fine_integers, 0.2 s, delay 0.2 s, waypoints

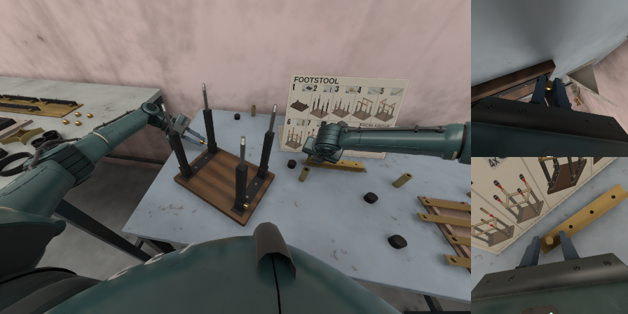R 586 -221 44, 53 -23 -82, -40 -92 0, 38. L 581 245 57, 9 -81 -58, 75 -33 57, 16. Base. Head 10 46. Camera 109 14 484, 68 12 -72, 17 -98 0
58579,-22105,4374,28269,-5920,8920,3809,58126,24457,5692,19967,9686,-3840,1613,0,0,0,1754,8019

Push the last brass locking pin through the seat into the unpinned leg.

58594,-22084,4376,28197,-5855,8967,9,58127,24466,5698,19963,9685,-3842,95,-7,-33,-3,1746,8021
